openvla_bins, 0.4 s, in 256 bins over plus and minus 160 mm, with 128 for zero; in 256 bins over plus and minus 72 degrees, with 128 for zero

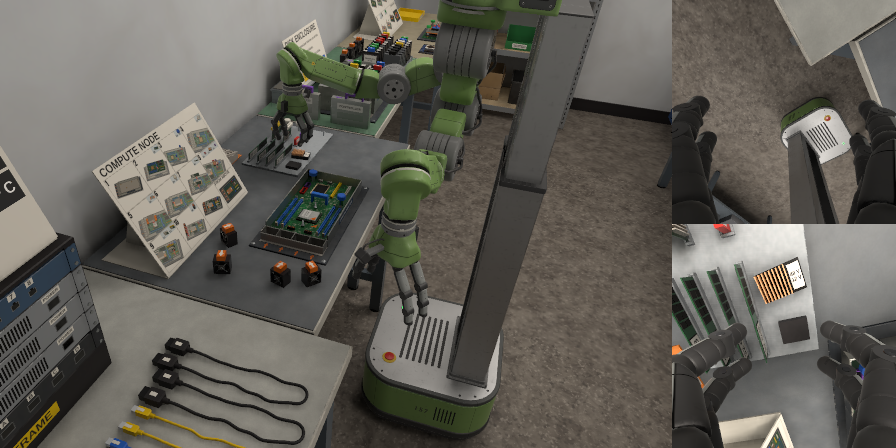R -139 -277 1696, -4 82 57, 86 32 -40, 64, tips 18 -40 146, 18 40 147, -18 40 146, -18 -40 146. L 100 128 1007, -5 81 58, -60 -49 63, 126, tips 18 74 147, 18 -74 147, -18 -74 147, -18 74 147. Base. Camera 863, 4 -81 -58

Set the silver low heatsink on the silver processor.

125 129 129 128 128 128 131 128 128 128 128 128 128 128 128 128 128 128 128 124 128 129 128 128 128 255 128 128 128 128 128 128 128 128 128 128 128 128 192 143 138
